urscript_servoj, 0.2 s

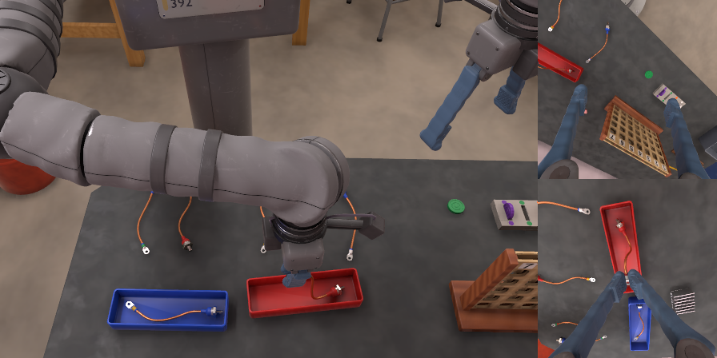R joints 89 6 -96 81 -121 101 -43, 526 62 106, 1 0 -100, 100 -6 1, 4. L joints 132 66 -116 118 -108 115 -149, 418 329 285, 0 0 -100, -32 95 0, 124. Camera 796 -29 756, -57 11 -82, 17 98 1
servoj([1.5619, 0.1073, -1.6726, 1.4118, -2.1136, 1.7619, -0.7501]) # right
rq_move(246) # right
servoj([2.2955, 1.1443, -2.0216, 2.0681, -1.8768, 1.9992, -2.6053]) # left
rq_move(0) # left

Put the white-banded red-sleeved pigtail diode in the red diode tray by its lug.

servoj([1.4988, 0.1893, -1.7086, 1.4741, -2.1432, 1.7021, -0.7350]) # right
rq_move(255) # right
servoj([2.2956, 1.1434, -2.0222, 2.0679, -1.8775, 2.0002, -2.6054]) # left
